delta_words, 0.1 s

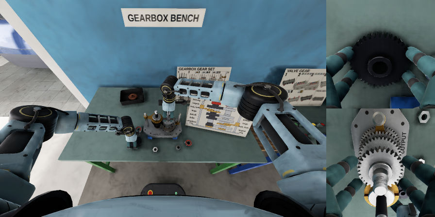R 29 529 369, 0 100 0, -3 0 -100, 58, tips 19 -38 130, 19 36 130, -19 35 131, -19 -36 130. L -188 708 281, 0 100 0, 1 0 100, 66, tips 19 40 131, 19 -42 131, -19 -41 131, -19 40 131. Base. Head 0 52. Camera 726, 0 79 62, 100 0 0

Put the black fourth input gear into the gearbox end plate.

R right 1 up 48 near 1 tipaway 0 open 5t499497501i500503501m500504501r500496501 L right 2 up 52 away 2 tipaway 0 close 15t500478496i500535493m500533493r500468493 B500500500
